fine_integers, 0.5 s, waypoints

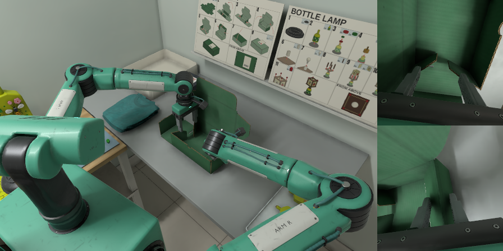R 596 -60 64, 55 18 -81, -20 -92 -33, 35. L 643 136 82, 1 -1 -100, -97 23 -2, 71. Base. Camera -18 -377 837, 59 45 -67, 57 -82 -5
59614,-5965,6379,-27284,4141,-7897,3468,64348,13572,8150,-19423,24624,-234,7123,0,0,0

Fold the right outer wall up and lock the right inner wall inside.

59544,-6722,3282,-30377,3395,-8293,1768,64147,13919,6754,-19448,24641,-109,7426,-7,-14,-3
